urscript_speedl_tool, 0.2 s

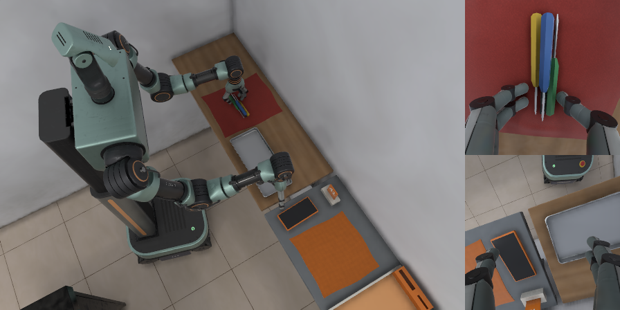R 135 1376 495, 0 100 0, -22 0 98, 126, tips 0 -75 146, 12 73 147, -12 73 147. L -26 1474 982, 0 100 0, -87 0 -49, 41, tips 0 29 146, 12 -29 147, -12 -28 146. Base. Camera 1493, -2 91 42, 100 3 0

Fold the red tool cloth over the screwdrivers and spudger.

speedl(in_tool([-0.014, 0.017, 0.017, -0.03, 0.02, 0.52]), a=5) # right
rq_move(37) # right
set_thumb([0.000, 0.042, 0.001]) # right
set_index([0.000, -0.042, 0.001]) # right
set_middle([0.000, -0.042, 0.001]) # right
speedl(in_tool([0.000, -0.001, -0.011, 0.00, 0.00, 0.00]), a=5) # left
rq_move(149) # left
set_thumb([0.000, 0.015, 0.000]) # left
set_index([0.000, -0.015, 0.000]) # left
set_middle([0.000, -0.016, 0.000]) # left
set_base([0.000, 0.000, 0.00])
